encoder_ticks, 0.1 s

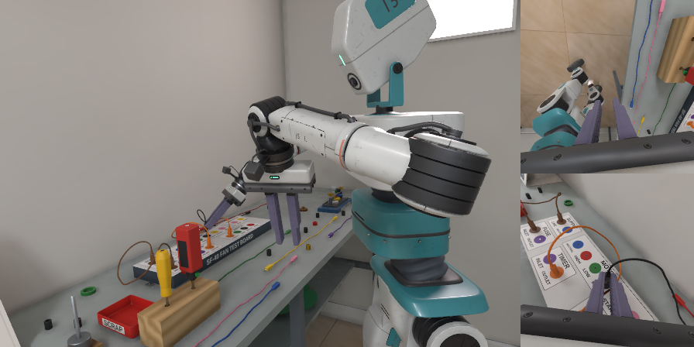R joints 91 72 -109 104 62 -30 33, 591 -345 932, 68 19 -71, 27 -96 0, 11. L joints 100 65 -81 119 117 -93 127, 347 214 1069, -11 -27 -96, 93 -37 0, 24. Torso joints 390. Base. Camera 403 911 1324, -1 -99 -17, -100 2 -6
3083,2866,804,3227,2757,1702,2419,11,3184,2789,1124,3406,3374,986,3489,24,390,0,0,2048

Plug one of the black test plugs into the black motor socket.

3071,2864,803,3223,2744,1712,2427,0,3184,2789,1124,3406,3374,985,3489,24,390,0,0,2048
